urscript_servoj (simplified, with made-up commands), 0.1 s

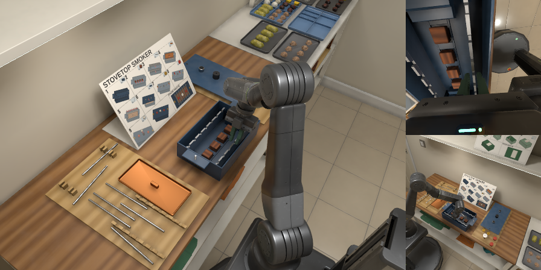R joints 43 37 86 12 67 43, 377 -317 81, 1 26 -96, -100 3 0, 16. Torso joints 396. Base. Camera 95 477 1036, 31 -58 -75, -84 -54 7
servoj([0.7421, 0.6475, 1.5056, 0.2161, 1.1733, 0.7529])
rq_move(218)
set_torso([0.396])
set_base([0.000, 0.000, 0.0000])

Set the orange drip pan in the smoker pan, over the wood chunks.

servoj([0.7055, 0.5991, 1.4830, 0.1929, 1.2426, 0.7344])
rq_move(186)
set_base([0.000, 0.000, -0.0002])
